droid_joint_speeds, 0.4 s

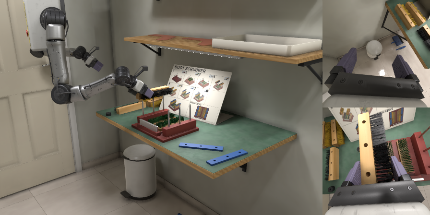R joints -6 14 34 110 49 -74 139, 431 -462 189, 74 20 -64, 26 -97 0, 69. L joints -25 52 -11 135 -163 44 29, 357 287 205, 72 -26 -64, -35 -94 0, 92. Torso joints 527. Base. Camera -114 -1994 638, 36 88 -31, 92 -39 -3

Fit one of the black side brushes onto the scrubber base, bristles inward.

[-0.02, -0.04, -0.02, -0.13, 0.01, 0.12, -0.13, 0.39, 0.00, 0.00, 0.00, 0.00, 0.00, 0.00, 0.00, 0.02, 0.000, 0.000, 0.000, 0.000]
